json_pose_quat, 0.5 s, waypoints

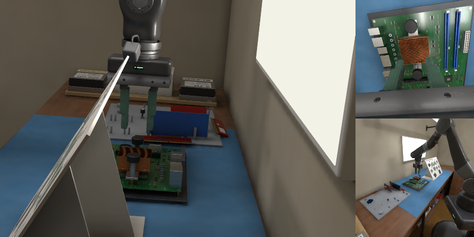R 431 -418 879, 1 0 -100, -80 59 -1, 35. Base. Camera -111 -1315 1171, 56 79 -26, 83 -56 7
{"arm": {"position": [0.431, -0.418, 0.879], "rotation": [0.005, -0.450, 0.893, -0.001], "gripper": 0.035}, "base": [0.000, 0.000, 0.000]}

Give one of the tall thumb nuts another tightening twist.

{"arm": {"position": [0.450, -0.390, 0.867], "rotation": [0.007, -0.793, 0.610, -0.002]}}
